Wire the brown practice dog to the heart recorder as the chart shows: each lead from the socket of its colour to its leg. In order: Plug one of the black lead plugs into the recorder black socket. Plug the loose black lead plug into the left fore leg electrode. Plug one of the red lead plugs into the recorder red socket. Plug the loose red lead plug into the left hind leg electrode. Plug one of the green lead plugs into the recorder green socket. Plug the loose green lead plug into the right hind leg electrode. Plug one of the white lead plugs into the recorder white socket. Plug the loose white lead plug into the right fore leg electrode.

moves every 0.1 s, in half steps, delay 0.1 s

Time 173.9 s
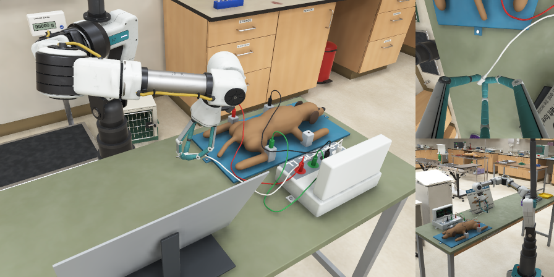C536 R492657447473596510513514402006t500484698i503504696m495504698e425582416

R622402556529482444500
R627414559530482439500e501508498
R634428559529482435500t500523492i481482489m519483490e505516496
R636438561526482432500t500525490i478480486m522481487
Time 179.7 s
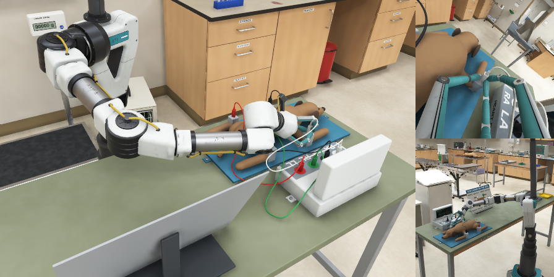C536 R588668488571550549560492421010t500481698i508507698m497505697e450632430

R452410472t500489501i511506501m480509503
R445386468t500482502i519509502m479511502
R445374468t500481502i522510502m480510501e454430455
R445368468t500490501m489506500e457424460
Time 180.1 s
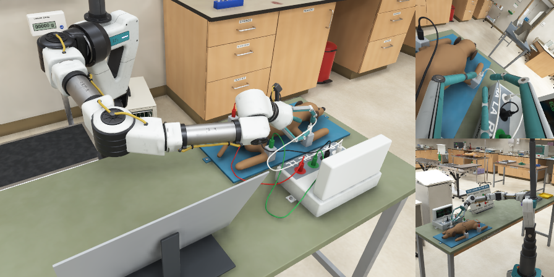C536 R580652483572550549560492420049t500465699i523515699m474515700e443622422

R447366469t500497500i508503501
R450370473t500502500m498501500
R455378475t500503500
R463392480
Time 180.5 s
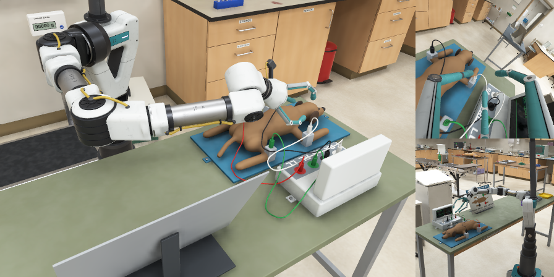C536 R571630477572550549560492420060t500463699i531518700m469518699e436611417

R470410484
R481440491
R489468497
hold
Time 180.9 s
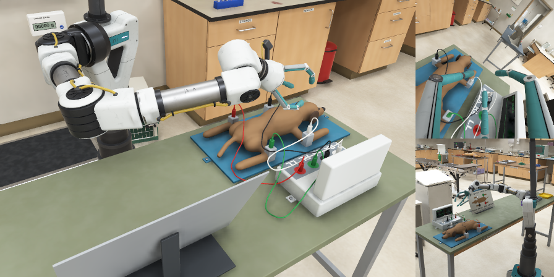C536 R568621475571550549560492420059t500464699i531518700m469518699e433606416

hold
hold
hold
hold
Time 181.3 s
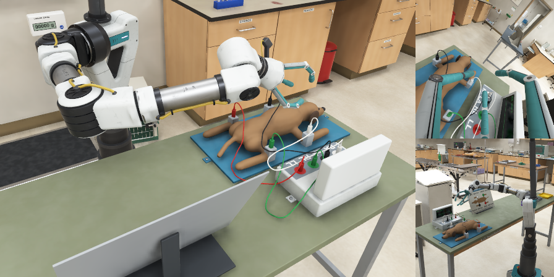C536 R568620475571550549560492421059t500464699i531518700m469518699e433605415

hold
hold
hold
hold
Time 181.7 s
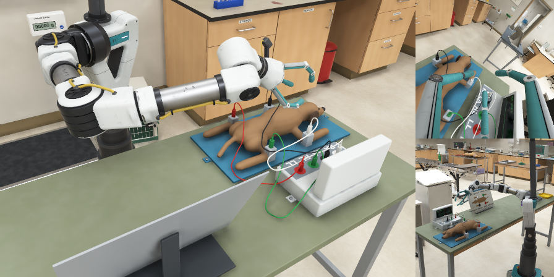C536 R568620475571550549560492421059t500464699i531518700m469518699e433605415

hold
hold
hold
hold
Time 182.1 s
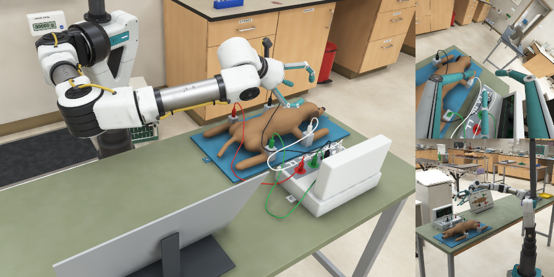C536 R568620475571550549560492421059t500464699i531518700m469518699e433605415

done
